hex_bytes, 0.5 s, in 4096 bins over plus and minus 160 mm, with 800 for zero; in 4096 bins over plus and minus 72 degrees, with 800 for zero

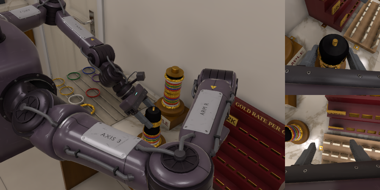R 204 629 587, 2 96 28, 78 16 -60, 78. L 66 662 732, 71 64 -28, -37 0 -93, 64. Base. Camera 797, 3 61 79, 100 -5 0

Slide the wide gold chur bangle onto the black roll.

8008008008008008004A76C680190A7FE7FB7FF3D9800800800
